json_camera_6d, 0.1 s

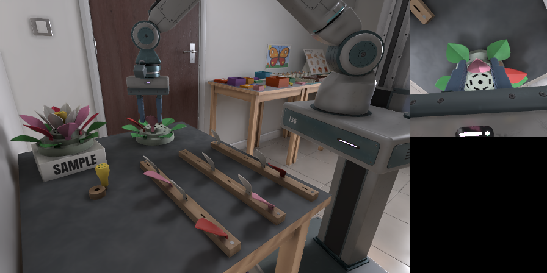R -161 -53 692, -2 93 37, -99 1 -10, 38. Base. Camera 1080, 2 -93 -37
{"arm": {"position": [-0.161, -0.053, 0.692], "rotation": [0.099, 0.367, -0.925, -0.995, 0.014, -0.101], "gripper": 0.038}, "base": [0.000, 0.000, 0.000]}

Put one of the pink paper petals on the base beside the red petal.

{"arm": {"position": [-0.160, -0.052, 0.693], "rotation": [0.098, 0.372, -0.923, -0.995, 0.016, -0.100], "gripper": 0.037}, "base": [0.000, 0.000, 0.000]}
